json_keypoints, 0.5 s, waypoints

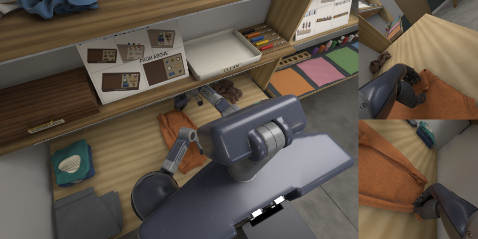R 639 -124 36, 12 -1 -99, 12 99 0, 0, tips 13 40 125, 21 51 126, 3 50 126, -13 47 121, -27 49 109. L 348 -139 31, 0 0 -100, -6 100 0, 36, tips 15 -22 124, 21 -72 126, 4 -72 125, -12 -73 122, -28 -74 109. Base. Camera -43 194 1063, 50 -22 -84, -43 -90 -1
{"right": {"points": [624.7, -122.1, 155.6, 638.1, -133.8, 36.5, 640.4, -113.9, 36.5], "thumb": [13.3, 40.0, 124.7], "index": [21.3, 50.7, 125.7], "middle": [2.8, 50.0, 126.1], "ring": [-12.6, 47.0, 121.2], "little": [-27.2, 49.3, 109.1]}, "left": {"points": [348.1, -139.2, 151.1, 346.5, -111.1, 31.1, 349.9, -166.9, 31.0], "thumb": [14.9, -21.5, 124.3], "index": [21.0, -72.5, 125.7], "middle": [3.6, -72.3, 125.2], "ring": [-12.3, -72.6, 121.7], "little": [-27.9, -74.4, 108.8]}, "base": [0.0, 0.0, 0.000]}

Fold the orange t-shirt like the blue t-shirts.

{"right": {"points": [625.6, -122.4, 155.7, 638.2, -133.8, 36.4, 640.3, -113.9, 36.5], "thumb": [20.3, 78.4, 103.5], "index": [18.6, 27.5, 113.7], "middle": [5.1, 37.8, 119.6], "ring": [-12.4, 47.2, 121.6], "little": [-27.6, 50.1, 109.0]}, "left": {"points": [348.1, -139.1, 141.4, 346.5, -111.0, 21.4, 349.9, -167.3, 21.4], "thumb": [15.0, -21.5, 124.4], "index": [21.4, -72.9, 125.6], "middle": [3.6, -72.4, 125.1], "ring": [-12.2, -71.9, 121.6], "little": [-27.7, -74.2, 109.3]}, "base": [0.0, 0.2, 0.000]}
